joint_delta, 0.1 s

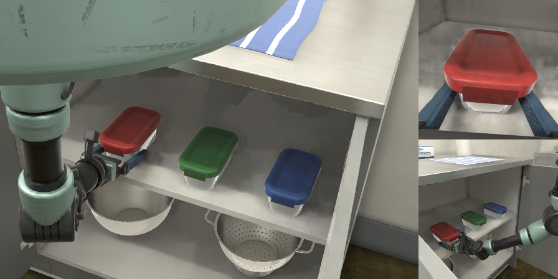R joints 5 -5 -34 67 70 31 118, 509 148 543, 96 0 -27, 0 -100 0, 80. Torso joints 456. Camera -431 -406 1376, 76 28 -59, 38 -93 5

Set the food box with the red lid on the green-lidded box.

R500509498492506498500500
